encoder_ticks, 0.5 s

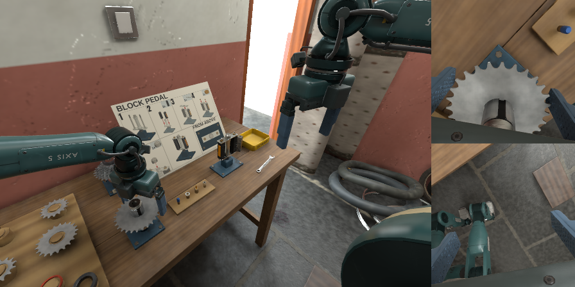R joints -6 116 27 117 -58 95 -144, 335 -344 304, 0 0 -100, 0 -100 0, 110. L joints 100 8 -115 77 -75 69 22, 498 7 74, 1 0 -100, -67 -74 0, 110. Torso joints 363. Base. Camera 110 -37 509, 75 -34 -56, -41 -91 0
1980,3365,2351,3378,1385,3124,406,110,3184,2138,738,2927,1198,2837,2301,110,363,0,0,2048

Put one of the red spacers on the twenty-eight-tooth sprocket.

1979,3365,2351,3378,1385,3124,406,110,3251,2157,785,2937,1242,2909,2284,70,363,0,0,2048
